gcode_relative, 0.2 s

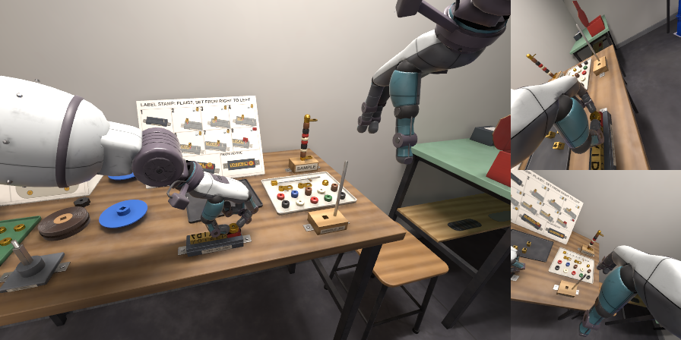R 658 -218 283, 0 0 -100, 100 0 0, 119, tips 21 -14 152, 30 130 154, 6 130 155. L 675 68 39, 3 -3 -100, -55 83 -4, 8, tips 24 -38 133, 26 -77 135, 9 -56 79. Camera 266 2 424, 88 2 -48, 3 -100 0

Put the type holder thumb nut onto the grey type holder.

T1 G91 G1 X0.0 Y-0.1 Z0.0
T2 G91 G1 X-0.4 Y-1.4 Z0.8 A0.0 B-0.3 C-10.3 S0.0
